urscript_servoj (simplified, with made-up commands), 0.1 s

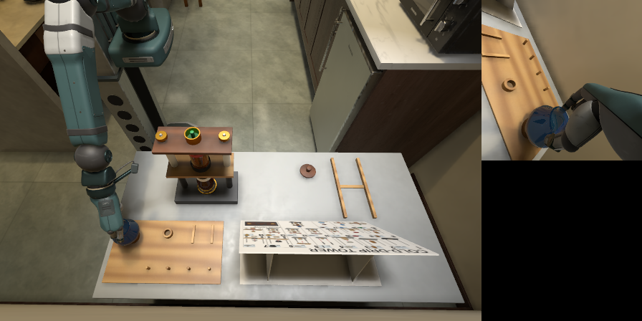R joints 89 58 80 3 -21, 73 -690 105, -22 -7 -97, 30 -95 0, 31, tips 15 15 124, 15 78 125, 6 43 68. Torso joints 637. Base. Camera 426 -889 787, 1 53 -85, 100 -2 -1
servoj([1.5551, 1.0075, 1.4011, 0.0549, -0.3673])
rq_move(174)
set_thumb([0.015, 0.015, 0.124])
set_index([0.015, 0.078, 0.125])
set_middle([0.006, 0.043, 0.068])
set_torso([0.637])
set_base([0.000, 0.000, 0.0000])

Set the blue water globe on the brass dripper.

servoj([1.5548, 0.9735, 1.4142, 0.0753, -0.3671])
rq_move(213)
set_thumb([0.017, 0.042, 0.118])
set_index([0.018, 0.051, 0.119])
set_middle([0.006, 0.043, 0.065])
set_base([0.000, 0.000, -0.0002])
